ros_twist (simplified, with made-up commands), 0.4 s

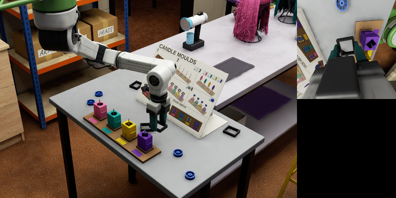R 643 -165 955, 1 -1 -100, -99 -13 0, 48. Base. Camera -291 -1131 1944, 57 62 -54, 74 -67 0

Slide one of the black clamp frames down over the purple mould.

twist: {linear: {x: -0.141, y: -0.006, z: 0.065}, angular: {x: 0.01, y: 0.00, z: -0.25}}
gripper: {position: 0.038}
cmd_vel: {linear: {x: 0.000, y: 0.000}, angular: {z: 0.000}}
